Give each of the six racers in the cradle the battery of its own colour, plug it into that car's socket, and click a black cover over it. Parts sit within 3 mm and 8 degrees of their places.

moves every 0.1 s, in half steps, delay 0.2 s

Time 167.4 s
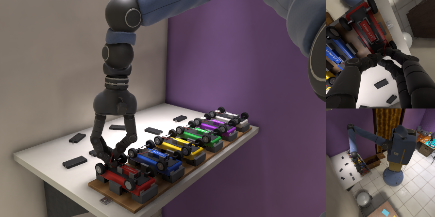C519 R471589418494599492406491468000t500494674i515517680m485501674e567463470

R503498497
R503496497
hold
R501500496
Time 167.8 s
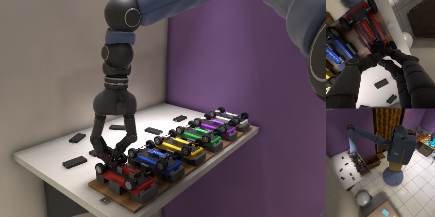C519 R471589418494599492406492468000t500494674i515517680m485501674e567463469

Rt500523486i500470486m500488493
Rt500522488i500472487m500489494
Rt500525486i500469486m500486493
Rt500527483i500467484m500484491
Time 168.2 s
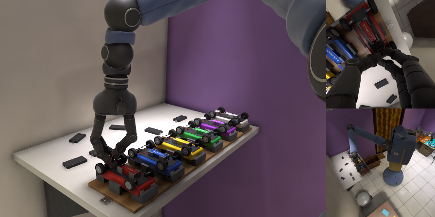C519 R471589418494599492406492468000t500494674i515517680m485501674e566463469

hold
R503498497
R506498495
R506498494
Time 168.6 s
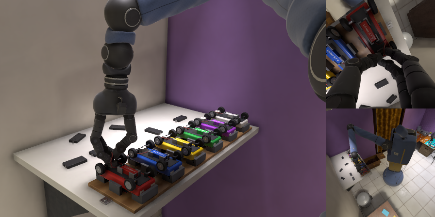C519 R471589418494599492406492468000t500495674i515517680m485501674e567463469

Rt500524486i500469486m500486493
R503498497t500527483i500466483m500484491
R503498497
hold
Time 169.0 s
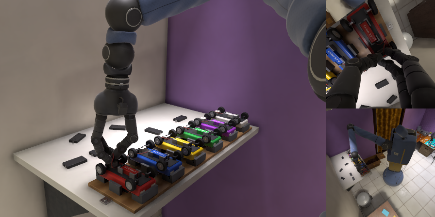C519 R472589418494599492406492468000t500495674i515517680m485501674e567462469

hold
R498498499
R495498503
R494498505
